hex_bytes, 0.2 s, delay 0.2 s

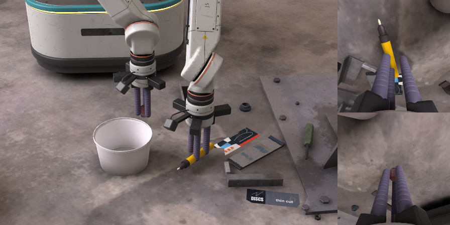R -68 844 1310, 0 100 0, -98 0 -21, 17. L 75 858 1142, -1 100 0, -75 0 67, 26. Camera 888, 0 54 84, 100 0 0

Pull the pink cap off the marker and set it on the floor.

80180881B800800800FFF8057F5811800800800FFF
